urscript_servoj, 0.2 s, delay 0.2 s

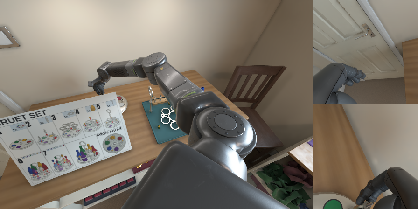R joints 86 37 -106 50 94 -34 6, 680 -332 73, 1 -1 -100, 99 16 1, 3, tips 16 37 124, 24 54 125, 6 56 125, -11 43 56, -22 42 51. L joints 97 29 -45 79 55 -109 33, 567 210 458, 0 0 -100, -100 0 0, 96, tips 15 12 123, 21 -106 124, 4 -106 125, -13 -107 122, -28 -104 102. Torso joints 314. Base. Head -54 46. Camera 54 -66 605, 39 -56 -73, -81 -59 2
servoj([1.4956, 0.6440, -1.8558, 0.8790, 1.6453, -0.6011, 0.1116]) # right
rq_move(246) # right
set_thumb([0.016, 0.037, 0.124]) # right
set_index([0.024, 0.054, 0.125]) # right
set_middle([0.006, 0.056, 0.125]) # right
set_ring([-0.011, 0.043, 0.056]) # right
set_little([-0.022, 0.042, 0.051]) # right
servoj([1.6848, 0.5030, -0.7845, 1.3704, 0.9686, -1.8973, 0.5698]) # left
rq_move(0) # left
set_thumb([0.015, 0.012, 0.123]) # left
set_index([0.021, -0.106, 0.124]) # left
set_middle([0.004, -0.106, 0.125]) # left
set_ring([-0.013, -0.107, 0.122]) # left
set_little([-0.028, -0.104, 0.102]) # left
set_torso([0.314])
set_base([0.000, 0.000, 0.0000])
set_head([-0.9433, 0.8065])

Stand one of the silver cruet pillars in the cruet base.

servoj([1.4723, 0.6270, -1.8527, 0.8492, 1.6377, -0.5807, 0.1028]) # right
rq_move(255) # right
set_thumb([0.015, 0.045, 0.121]) # right
set_index([0.024, 0.052, 0.125]) # right
set_middle([0.006, 0.050, 0.123]) # right
set_ring([-0.010, 0.043, 0.056]) # right
set_little([-0.021, 0.041, 0.052]) # right
set_base([0.000, 0.000, 0.0001])
